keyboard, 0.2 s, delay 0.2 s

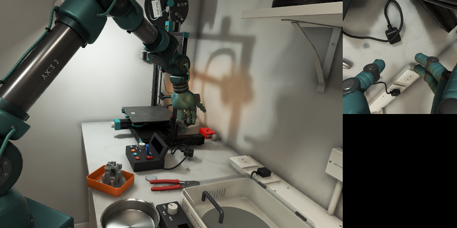R 94 331 929, 27 95 14, 44 -25 86, 48, tips 0 -34 144, 35 98 133, 12 32 146, -12 32 146, -35 103 129. Camera 493, 3 30 95, 100 -9 0

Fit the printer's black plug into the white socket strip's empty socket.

> d12 f20 k2 q7
